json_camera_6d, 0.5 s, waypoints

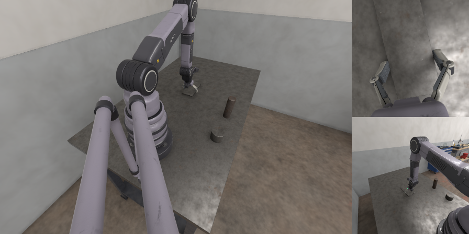R 97 -183 978, 20 34 92, 90 31 -31, 75. Camera 570, 0 -71 -70
{"arm": {"position": [0.097, -0.183, 0.978], "rotation": [0.391, -0.888, 0.240, 0.898, 0.311, -0.313], "gripper": 0.075}}

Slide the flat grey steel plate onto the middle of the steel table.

{"arm": {"position": [0.072, -0.128, 0.924], "rotation": [0.438, -0.871, 0.221, 0.869, 0.348, -0.350], "gripper": 0.062}}
